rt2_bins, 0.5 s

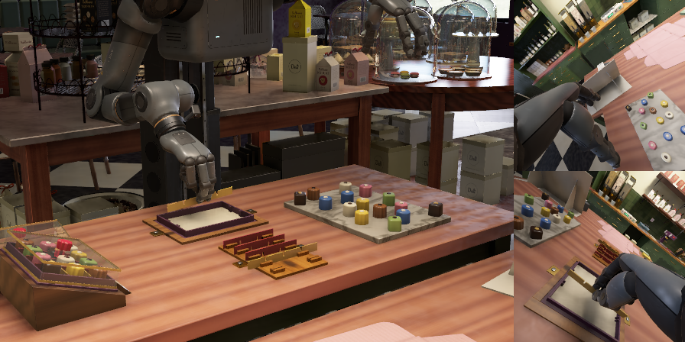R 411 -389 55, 11 5 -99, 98 -16 10, 0, tips 17 41 123, 24 53 124, 6 52 125, -14 43 56. L 606 -33 328, 0 0 -100, -100 0 0, 96, tips 17 13 122, 29 -106 123, 6 -107 125, -18 -107 121. Camera 1509 -1359 506, -67 69 -27, 72 70 -1

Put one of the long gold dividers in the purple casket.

0 128 127 122 123 126 135 255 128 128 128 128 128 128 128 128 128 128 128 128 128 128 128 128 128 128 0 128 128 128 128 128 128 128 128 128 128 128 128
